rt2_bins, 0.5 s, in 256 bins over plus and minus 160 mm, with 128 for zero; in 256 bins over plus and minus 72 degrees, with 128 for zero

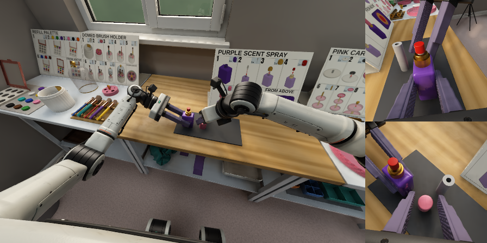R 535 -39 53, 48 28 -83, 51 -86 0, 45. L 538 32 36, -10 -90 -42, -99 11 1, 34. Base. Camera 150 10 445, 68 8 -73, 12 -99 0

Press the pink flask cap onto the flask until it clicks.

0 127 128 119 128 128 128 209 128 128 128 128 128 128 207 128 128 128
